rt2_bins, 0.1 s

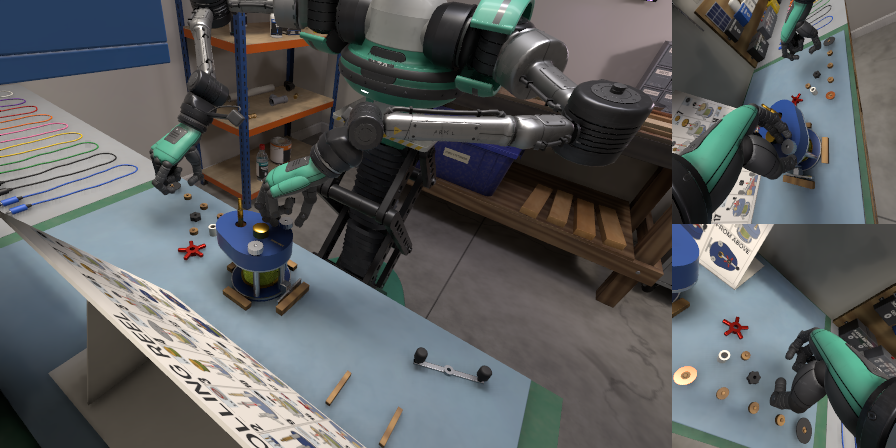R 492 -234 93, 1 0 -100, 100 -1 1, 19, tips 17 24 106, 17 71 107, 7 43 74, -10 40 66, -21 39 59. L 477 49 156, 1 -1 -100, -51 86 -1, 26, tips 15 -26 124, 24 -66 125, 6 -67 125, -10 -40 63, -22 -41 56. Base. Camera 857 358 525, -70 -38 -60, -56 82 12

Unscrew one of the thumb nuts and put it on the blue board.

0 128 128 128 128 128 128 206 128 128 128 128 128 128 128 128 128 128 128 128 128 128 128 128 128 128 128 128 96 187 128 128 128 128 128 128 128 128 128 128 128 129 128 128 128 128 128 128
